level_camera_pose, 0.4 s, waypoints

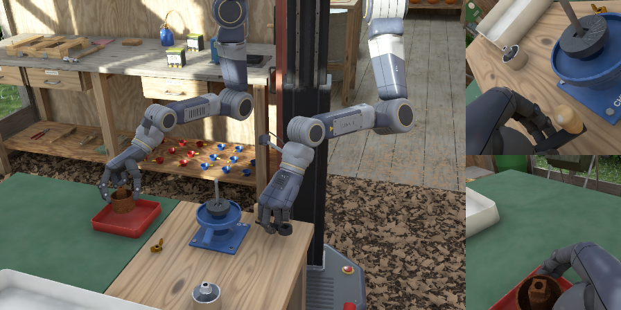R -319 648 1018, 7 77 -63, -99 0 -11, 50, tips 15 14 125, 24 79 125, 6 79 125, -10 43 56, -22 41 51. L 62 678 912, 0 100 0, 64 0 76, 11, tips 16 -32 125, 24 -58 126, 6 -58 125, -10 -43 56, -22 -42 51. Base. Camera 723, -2 47 88, 100 5 0
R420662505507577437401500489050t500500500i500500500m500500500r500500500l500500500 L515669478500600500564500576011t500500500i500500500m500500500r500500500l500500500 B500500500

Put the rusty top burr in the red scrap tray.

R421670505507579439401501490035t503523496i499490498m500488497r500499500 L515669478500600500564500576000t502481493i498512496m500508497l501501501
